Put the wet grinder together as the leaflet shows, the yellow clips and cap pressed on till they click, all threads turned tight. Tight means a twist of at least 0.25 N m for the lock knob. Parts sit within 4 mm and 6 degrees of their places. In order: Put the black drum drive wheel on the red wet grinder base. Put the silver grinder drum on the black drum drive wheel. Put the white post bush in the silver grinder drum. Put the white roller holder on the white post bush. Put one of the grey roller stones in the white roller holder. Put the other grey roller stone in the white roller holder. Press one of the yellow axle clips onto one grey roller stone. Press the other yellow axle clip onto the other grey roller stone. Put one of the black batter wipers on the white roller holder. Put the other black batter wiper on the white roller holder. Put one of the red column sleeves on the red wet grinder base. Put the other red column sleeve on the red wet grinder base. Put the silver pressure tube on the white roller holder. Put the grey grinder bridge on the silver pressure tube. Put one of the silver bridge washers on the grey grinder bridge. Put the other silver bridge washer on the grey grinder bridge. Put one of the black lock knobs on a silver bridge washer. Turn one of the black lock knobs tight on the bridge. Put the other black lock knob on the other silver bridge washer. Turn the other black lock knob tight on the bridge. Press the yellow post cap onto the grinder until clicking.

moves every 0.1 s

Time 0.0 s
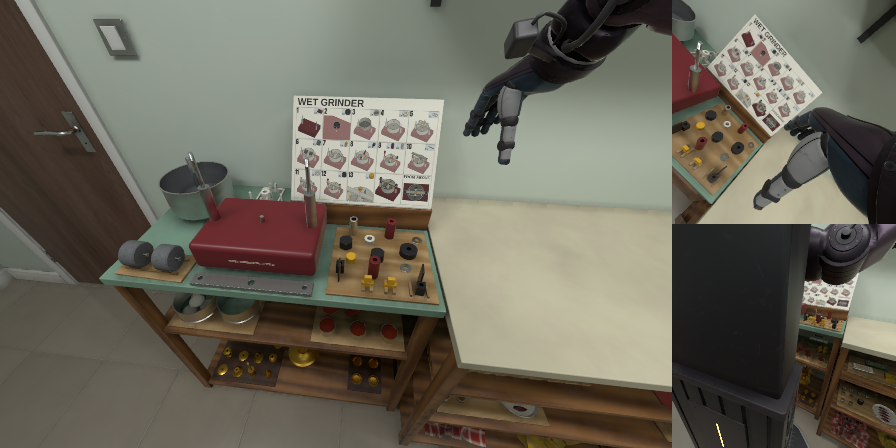C541 R555540340500600500496500600081t513490603i518589604m503590605r489590602l476588586e594512263 E498540

R499500499
R498500499
R496501499499500502500
R493502498497500504500
R490505496495500507500
R486507494494500510500
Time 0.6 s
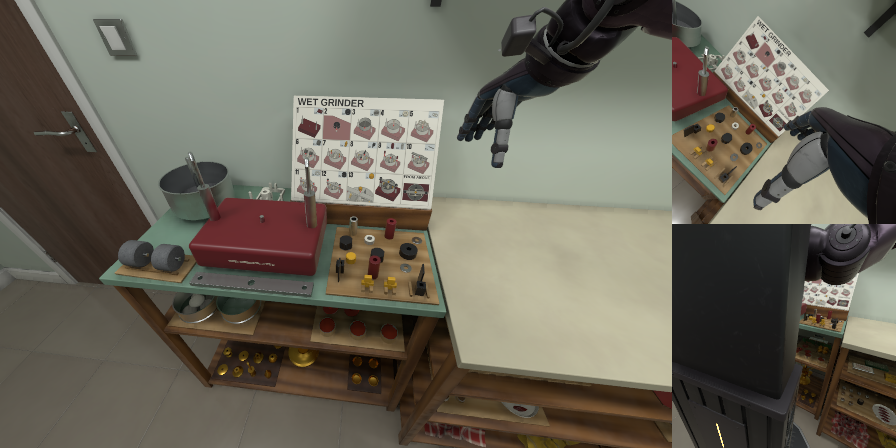C541 R552542338493600495496505600081t513490603i518589604m503590605r489590602l476588586e595513264 E498540

R482509493492500513500e501504503
R478509492489500516500e500503504
R474508490487500519500e501505506
R470507488485500522500e502508507
R469504487483501524500e502509507
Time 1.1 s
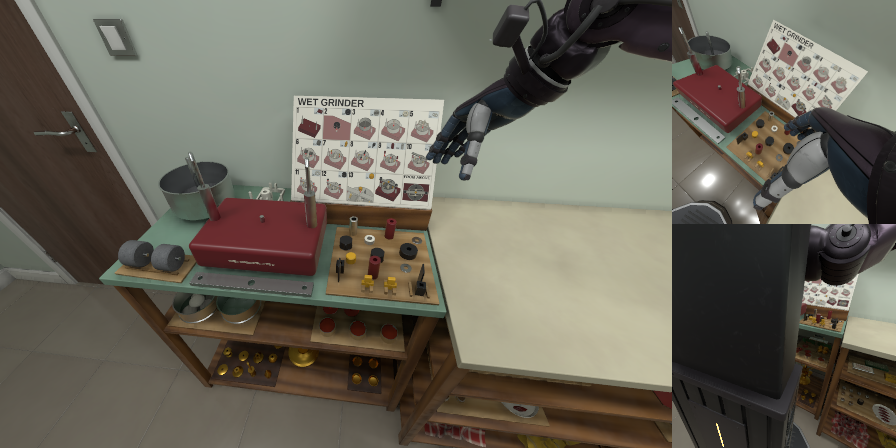C541 R539546333462589475491524597081t513490603i518589604m503590605r489590602l476588586e595515266 E498540

R467500486481502527500e502510508
R467494486479504529500e503511508
R467489487476504531500e503512509
R469484489474505533500e503512510
R471478492471506534500e503514510
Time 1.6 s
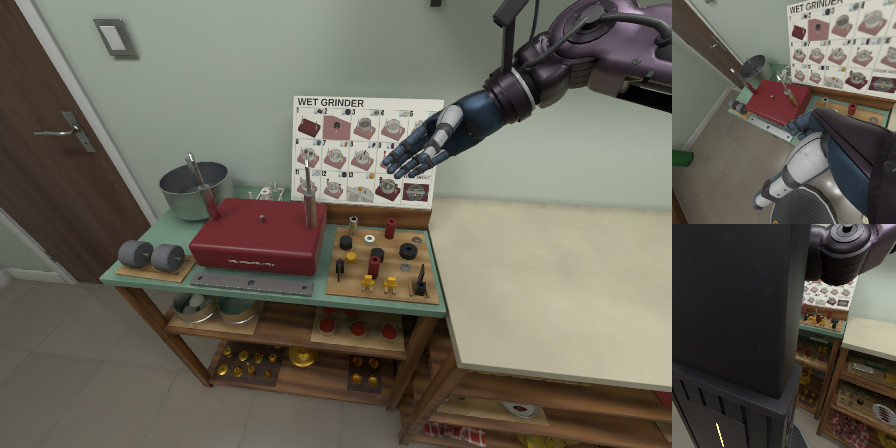C541 R521540326423542451477553582081t513490603i518589604m503590605r489590602l476588586e596520271 E498540

R476473496469507534500e503515510
R481468502466507536500e502516510
R486465508462508537500e502516510
R492465514459508536500e502517510
R499467521455507536500e502518510
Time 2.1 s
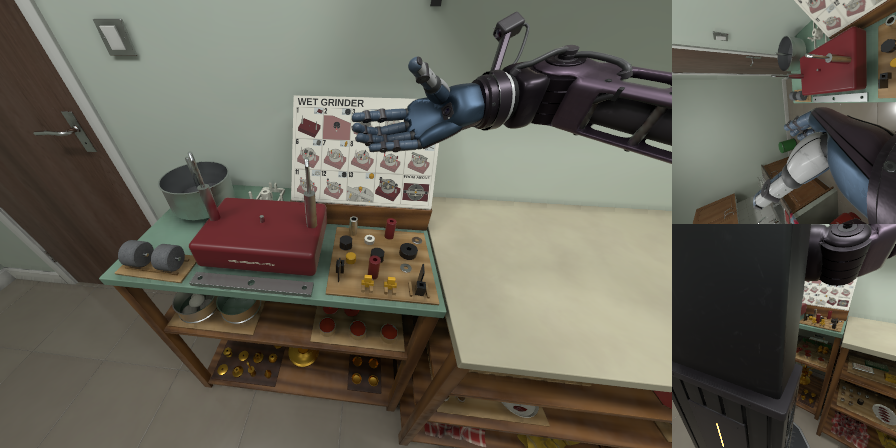C541 R514520330416460462446571545081t513490603i518589604m503590605r489590602l476588586e596527276 E498540

R505471529451506537500e502519510
R510478538445506537500e501520511
R514490550438505536500
R517506565427506536500
R516526574421507534500e497523513
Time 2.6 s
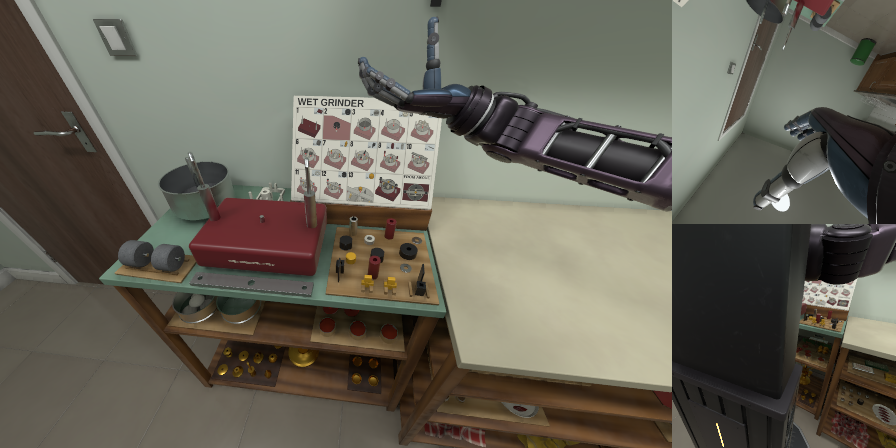C541 R522514358460421546409539488081t513490603i518589604m503590605r489590602l476588586e596537282 E498540

R514542570422509529500e496523513
R513550558429510524500e496518510
R515551545437512521500e496515508
R517550534444514520500
R519550525447517520500e495513508
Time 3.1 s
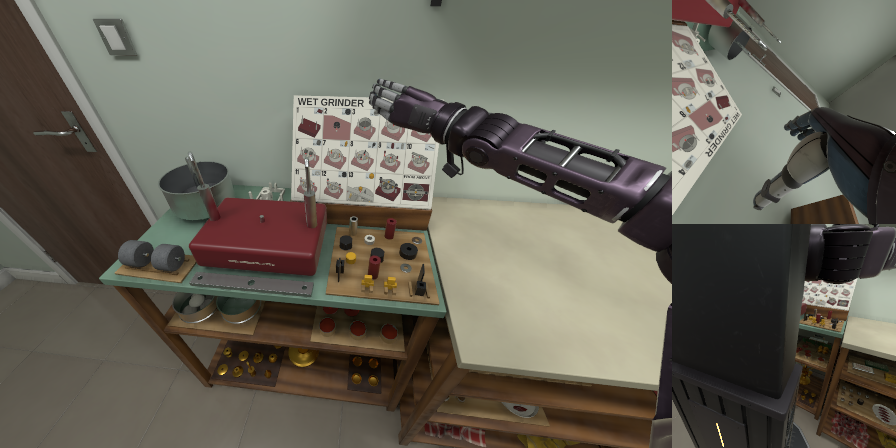C541 R531542386495504600402482496081t513490603i518589604m503590605r489590602l476588586e593546287 E498540

R519548516451518521500e495511507
R521545509454521521500e494511508
R519543502457522521500e495511506
R518539496461523520500e495511506
R517537491464524519500e496512505
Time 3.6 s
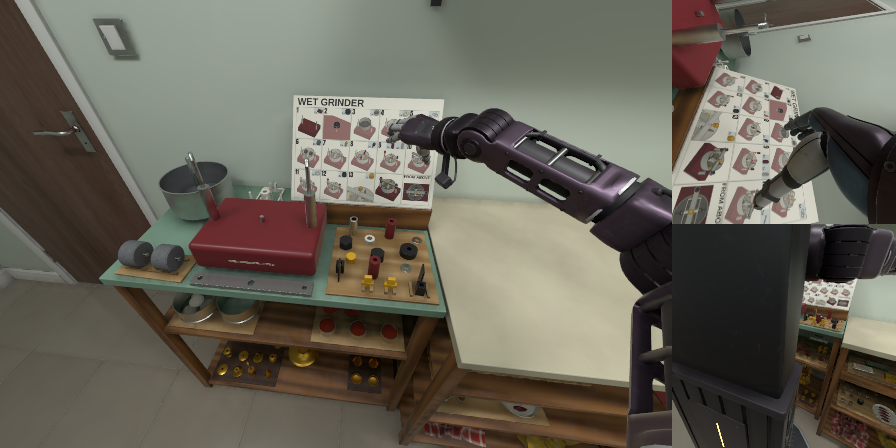C541 R542567387512574567422465552081t513490603i518589604m503590605r489590602l476588586e591551291 E498540

R515534488467524517500e496510504
R513529486471523515500e496509504
R511525485474522514500e497509503
R509521485477520512500e497508503
R508518485480518509500e497506503
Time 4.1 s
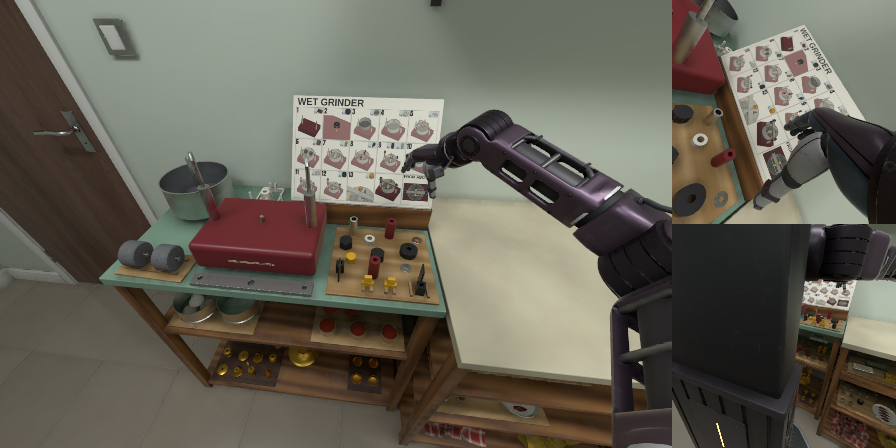C541 R549581379506598521457484589081t513490603i518589604m503590605r489590602l476588586e589556293 E498540

R506515486484516507500e499506502
R504511488487513506500e498504502
R503508490489510504500e497504502
R502505493492507502500
R501503496496505501500
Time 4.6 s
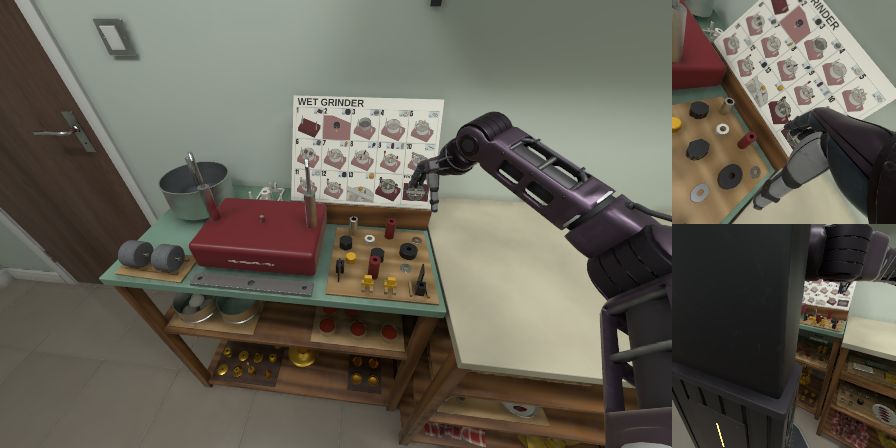C541 R551587374500600501476499597081t513490603i518589604m503590605r489590602l476588586e588559294 E498540

hold
hold
R499499498
hold
hold
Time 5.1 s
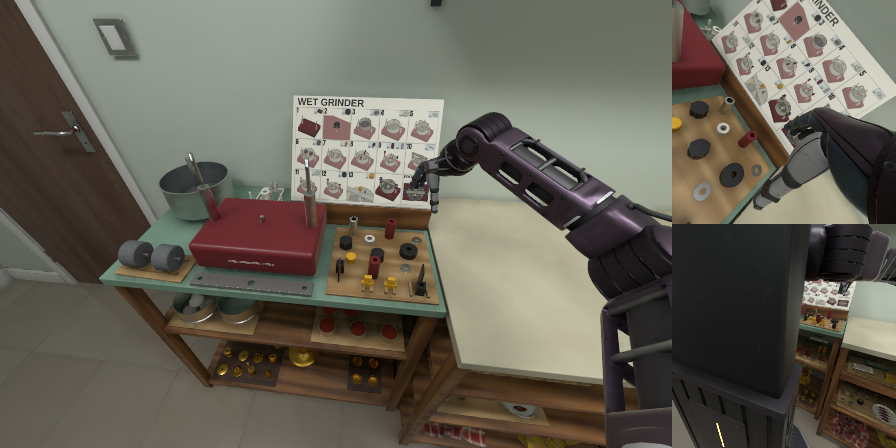C541 R551587373500600500477500597081t513490603i518589604m503590605r489590602l476588586e588559293 E498540

R499504499t500510501i500490501m500489500r500489500l500492504
R499511499t500512501i500488501m500488500r500488500l500491504
R499522499t500507501i500489500m500488500r500489500l500492504
R499530499t500505500i500496500m500495500l501496502
R498540499t500504500m500499500r500497500
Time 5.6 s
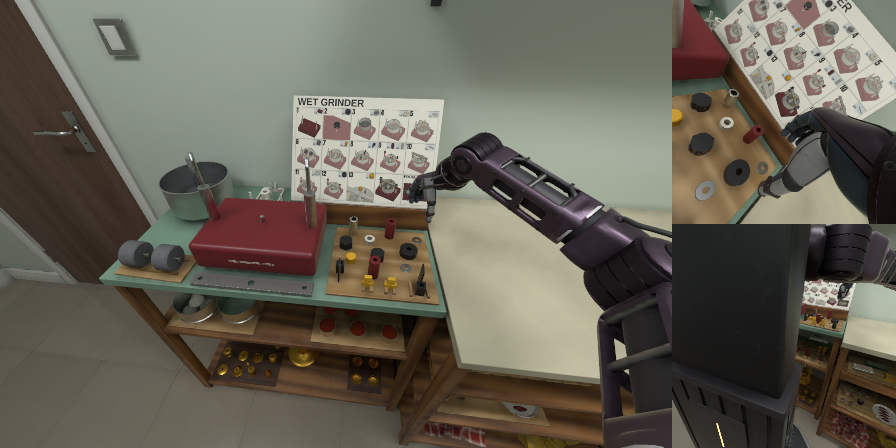C541 R551597373500600500477500597063t513501605i518576605m503576605r490577602l477578591e589563293 E498540

R498546499500499500500t500515500i500494501m500498500
R498547499t500503500i500498500
R498542499t500510500i500493500m500495500
R498535498t500494500i500503500m500501500
R499528498i500503500m500501500
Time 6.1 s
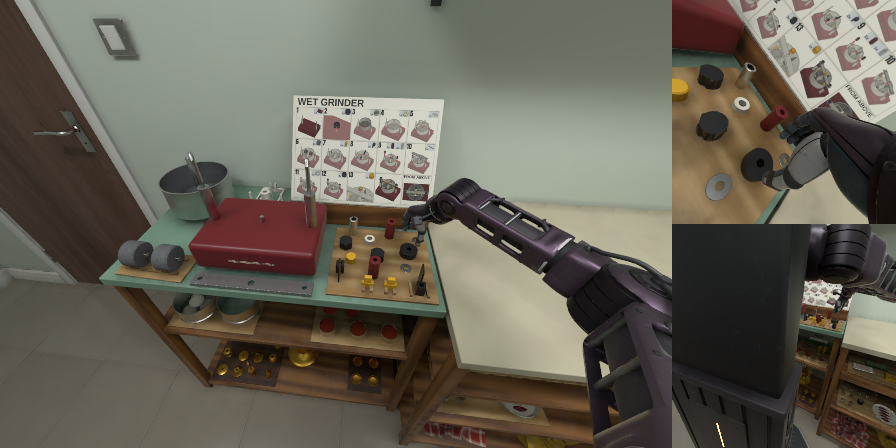C541 R550618373500600500476500597053t513508605i518573606m503574605r490576602l477577591e588573292 E498540

R499520499m500502500
R499513499
R499506499
hold
hold
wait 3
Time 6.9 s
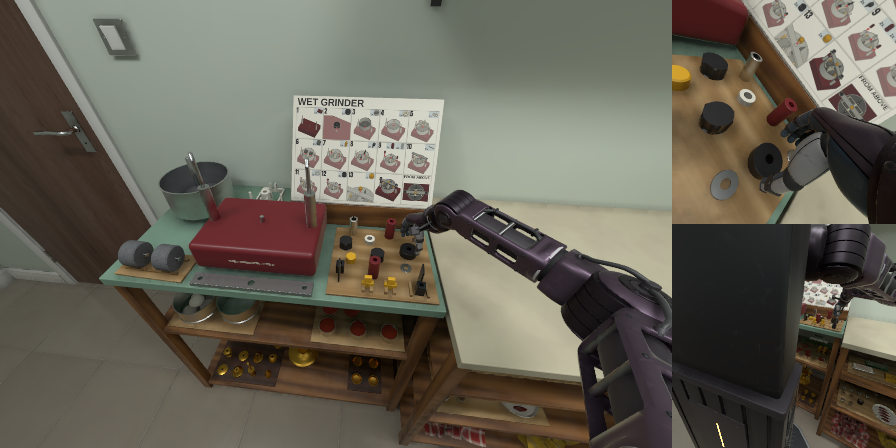C541 R550623373500600500476500597059t513504605i518575606m503575605r490576602l477577591e587576291 E498540

R499498498e501496501
hold
hold
hold
R499504499
R499509500
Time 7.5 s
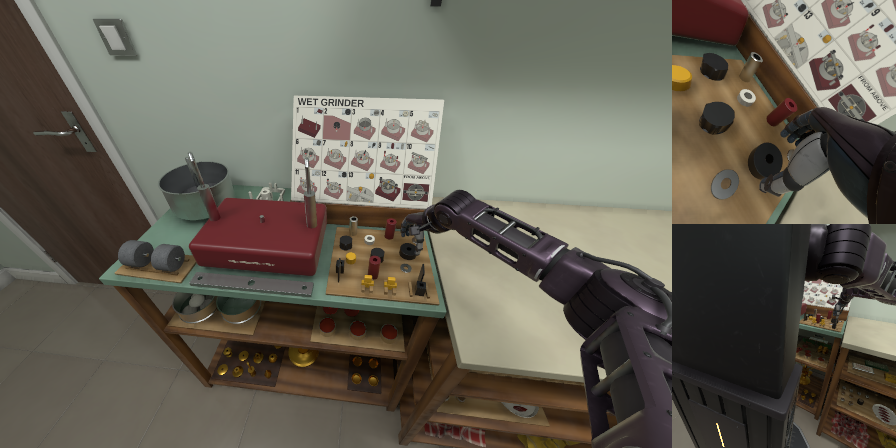C541 R550624373500600500476500597059t513503605i518575606m503575605r490576602l477577591e588575291 E498540

R499514500
R499515500
R499514499
R499509499
R499505499
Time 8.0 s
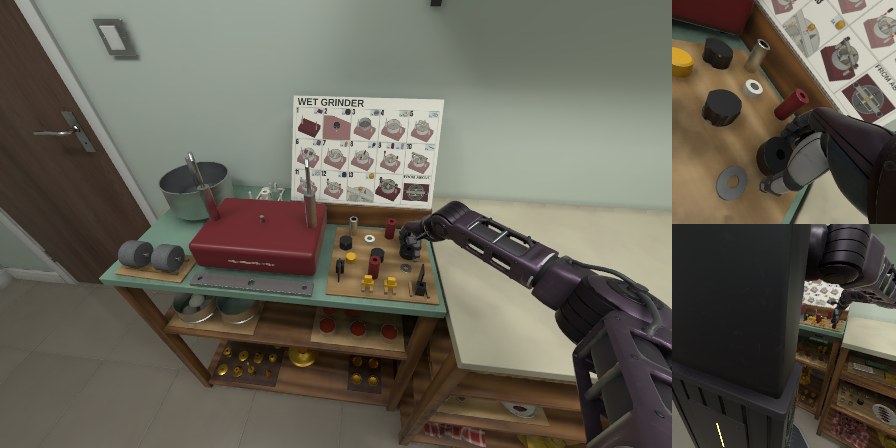C541 R550630373500600500476500597059t513503605i518575606m503575605r490576602l477577591e586578291 E498540

hold
hold
hold
Rt500510500i500490500m500488500r500488500l500488501
hold
Rt500509500i500491500m500495500r500494500l500496500
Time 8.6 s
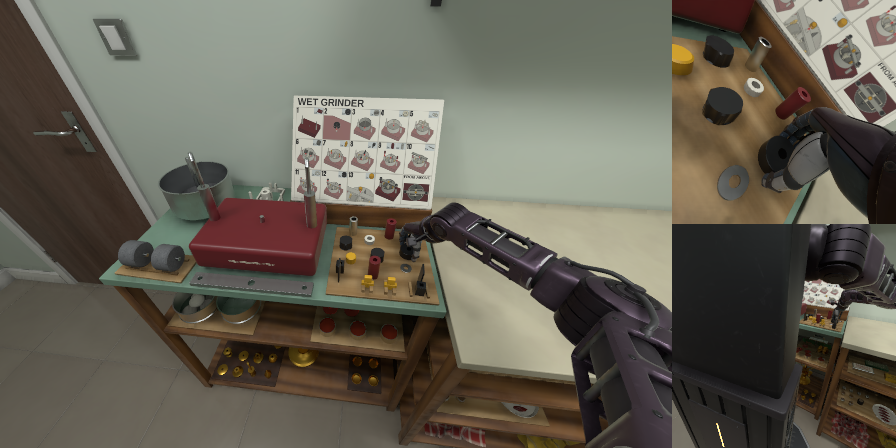C541 R550631373500600500476500597049t513508605i518569606m503569606r490569602l477570592e586579291 E498540

Rt500497500i500499500m500499500r500497500l500498500
Rt501512498i500493499m500496499r500495500l500495500
Rt502527494i500485497m500491498
Rt503538488i499479495m500489497
Rt502533490i499481495
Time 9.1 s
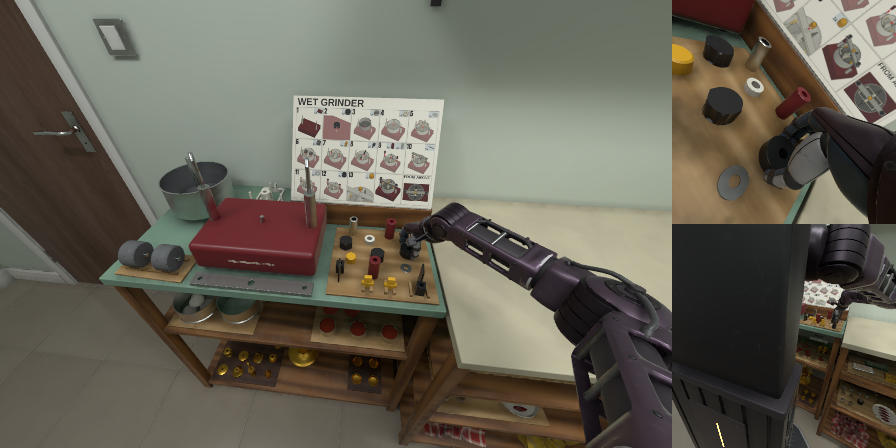C541 R550631373500600500476500597040t513513604i518566606m503566605r490560602l477562592e586579291 E498540

R499495499t502530491i499480495m501486497r500496500l500496500
R498489498t501525493i500482496m501487497
R492480494t501520496i500485498m501490498
R483474486500500501500t500516497i499488498m500492498
R475469475t500512499i499491499m500493499
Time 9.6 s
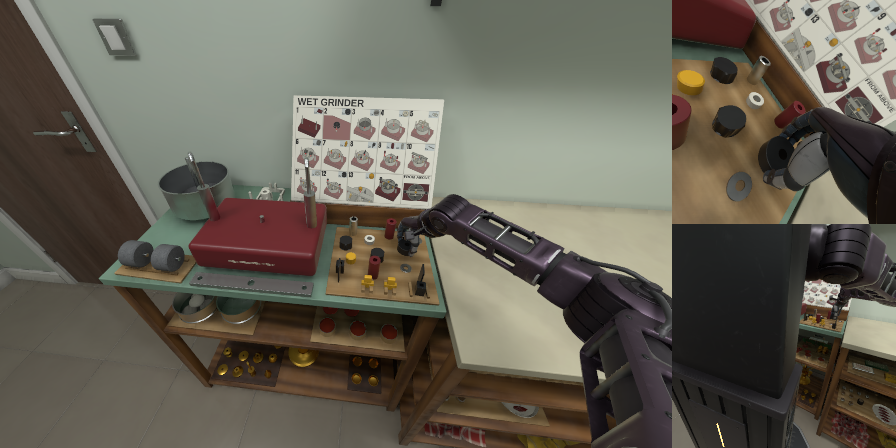C541 R546623370499600500476500597041t513511604i518565606m503565606r490557602l477558592e588576291 E498540

R472468463t500509499i499493499m500494499
R475469455t500508499i499494499
R484471450i499495499m501496499e519486485
R494478454t500512499i500494499e520488482
R503488461t501517498i500492499m500495499e519490481
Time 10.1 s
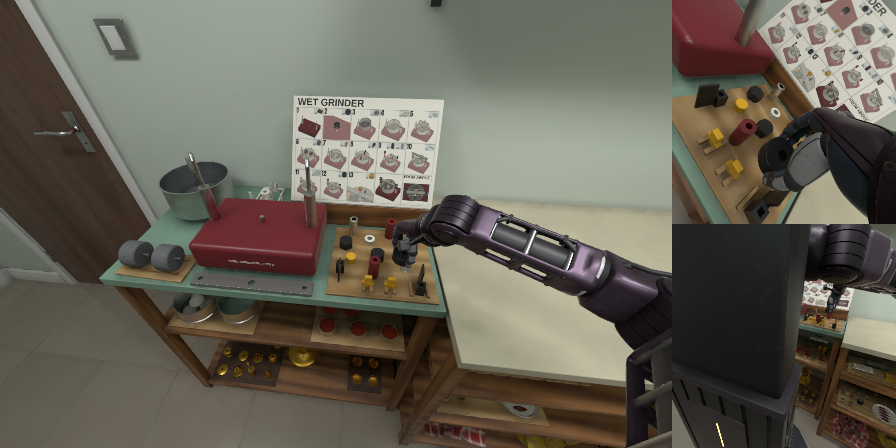C541 R538610350500600501476499597042t513510604i518564605m504564606r490557602l477558592e596571284 E498540

R507497472499500500500t501519497i500491498m500494498e515496483
R506505483m500493498
R503507492t501517497
Ri499491499
hold
